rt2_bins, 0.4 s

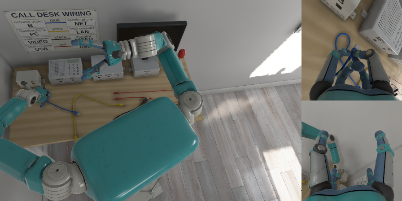R 305 52 629, 27 96 -7, 96 -27 -4, 126, tips 0 -73 123, 72 0 123, 0 72 123, -72 0 123. L 588 217 66, 42 -35 -83, 73 -41 54, 0, tips 0 12 121, 12 0 123, 0 17 79, -10 0 121. Base. Camera -116 159 1196, 30 -35 -89, -54 -83 15

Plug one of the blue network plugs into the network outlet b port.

0 128 128 128 128 128 128 0 128 128 128 128 128 128 128 128 128 128 128 128 143 141 111 119 120 165 255 128 128 128 128 128 128 128 128 128 128 128 128 128 128 128
